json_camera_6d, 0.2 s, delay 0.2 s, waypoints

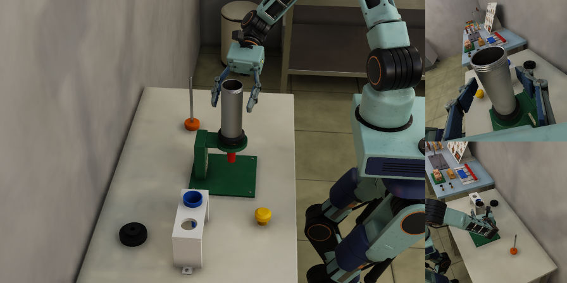R 53 -106 1566, -26 83 -49, -96 -17 22, 84. Base. Camera 1133, 0 -79 -61
{"arm": {"position": [0.053, -0.106, 1.566], "rotation": [-0.102, -0.528, -0.843, -0.960, -0.169, 0.221], "gripper": 0.084}, "base": [0.000, 0.000, 0.000]}

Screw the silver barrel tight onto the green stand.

{"arm": {"position": [0.053, -0.115, 1.559], "rotation": [-0.175, -0.262, -0.949, -0.960, -0.169, 0.224], "gripper": 0.084}, "base": [0.000, -0.001, 0.000]}
